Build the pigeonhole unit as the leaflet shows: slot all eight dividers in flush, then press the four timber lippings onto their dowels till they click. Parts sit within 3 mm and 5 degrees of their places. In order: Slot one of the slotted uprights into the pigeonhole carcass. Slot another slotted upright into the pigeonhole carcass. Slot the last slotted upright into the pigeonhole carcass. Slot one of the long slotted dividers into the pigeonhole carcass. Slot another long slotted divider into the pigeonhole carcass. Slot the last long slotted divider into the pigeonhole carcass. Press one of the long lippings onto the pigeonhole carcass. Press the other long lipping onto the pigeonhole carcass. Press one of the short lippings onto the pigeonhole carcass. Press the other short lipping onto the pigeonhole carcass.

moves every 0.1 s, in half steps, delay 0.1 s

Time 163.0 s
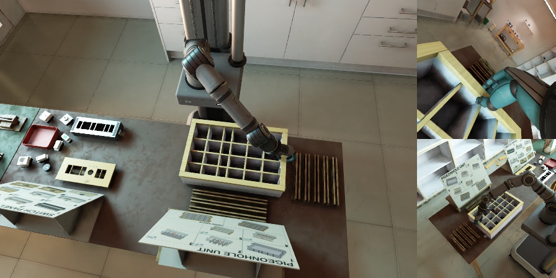C562 R555747357505600498599495486016t513524604i518553605m503552605e479667410

R498504500t500498500i500501500m500501500
R498494500t500498500i500502500m500502500
R496476501t500495500i500505500m500506500e506486511
R494452501t500497500m500504500e503474520
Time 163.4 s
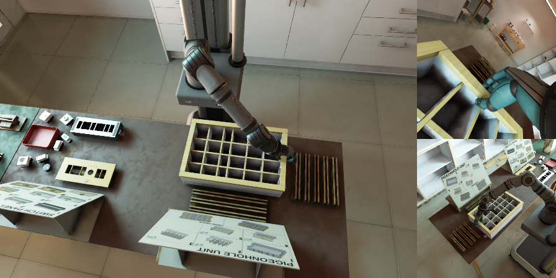C562 R555747357504600499599496486022t513521604i519556605m502555605e479667410

R483422507t500493500i499508500m500508500
R468402513t500490500i499512500m501512500
R447396523500500502500t500486500i499516500m501516500
R432398531t500488500m501512500
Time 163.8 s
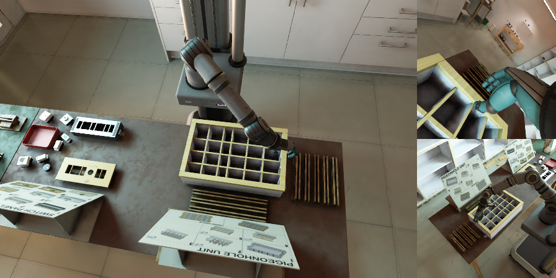C562 R551733359504600498599496486045t513511604i518569605m503569605e477659417

R423402536503500504500
R419404537503500504500
R417404537503500506500
R418406535
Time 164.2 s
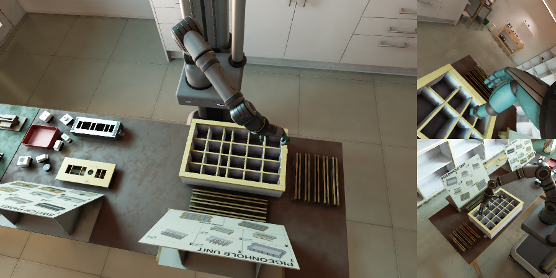C562 R538716364502600498599498486059t513503604i518575605m503575605e471649430

R428416534503498504500
R442432527
R462458518
R479478507502500502500
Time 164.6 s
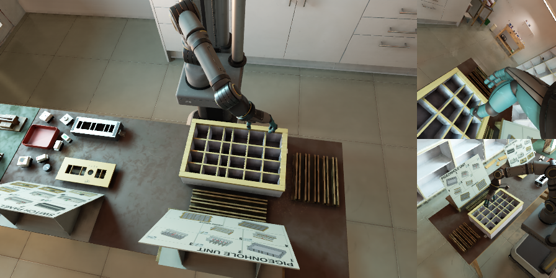C562 R528704369501600499599499487059t513503604i518575605m503575605e470644441

hold
R496498499
hold
hold
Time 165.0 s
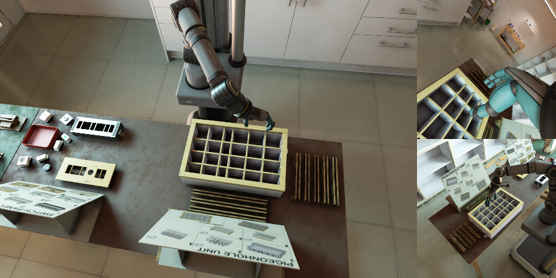C562 R527704370500600500599500486059t513503604i518575605m503575605e470643441

hold
hold
hold
hold
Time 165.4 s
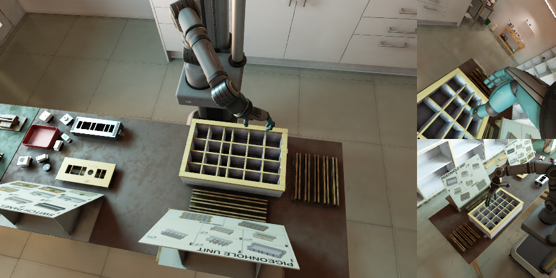C562 R527704370500600500599500486059t513503604i518575605m503575605e470643441

hold
hold
hold
hold
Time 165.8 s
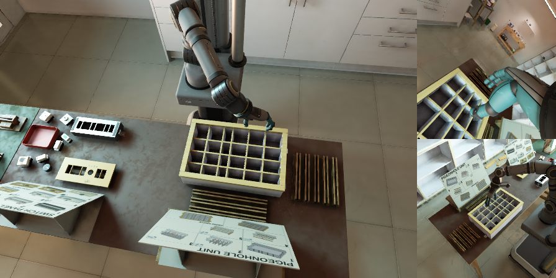C562 R527704370500600500599500486059t513503604i518575605m503575605e470643441

done
